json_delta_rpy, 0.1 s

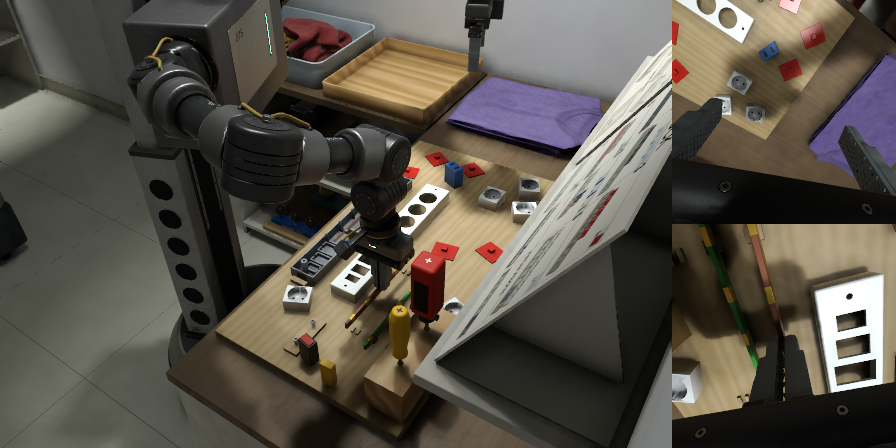R 469 -325 826, 0 0 -100, -93 36 0, 4. L 578 110 1088, 0 0 -100, 0 100 0, 110. Base. Camera 664 -1133 1659, -25 73 -64, 96 27 -7

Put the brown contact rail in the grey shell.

{"right": {"position": {"x": -7.7, "y": 20.1, "z": 2.1}, "rotation": {"roll": 0.3, "pitch": 0.7, "yaw": -0.2}, "grip": 0.00}}
